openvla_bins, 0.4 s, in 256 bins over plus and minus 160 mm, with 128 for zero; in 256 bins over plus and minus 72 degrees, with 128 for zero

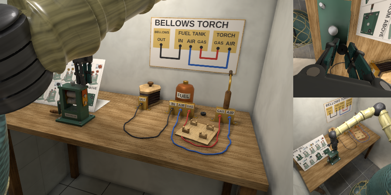R -295 -83 1001, -3 94 34, 53 -27 80, 26. Base. Camera 474, 3 -94 -34

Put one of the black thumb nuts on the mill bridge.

127 128 128 126 172 144 42 128 128 128
